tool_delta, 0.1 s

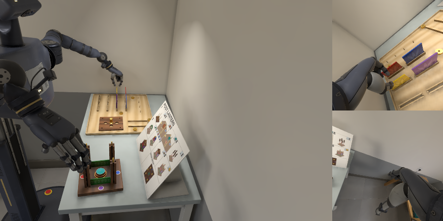R -211 400 418, 0 100 0, 96 0 -27, 96, tips 15 -12 123, 21 106 124, 4 106 125, -13 107 122, -28 104 102. L -290 683 1496, 0 100 -1, -99 0 -15, 9, tips 15 -29 124, 15 -64 125, 6 -44 74, -10 -40 66, -21 -39 60. Base. Camera 817, 6 50 86, 99 -11 0

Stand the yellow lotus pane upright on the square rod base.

R499500500t500500500 L497499511501499496499t500500500i500500500m500500500r500500500l500500500 B500500500
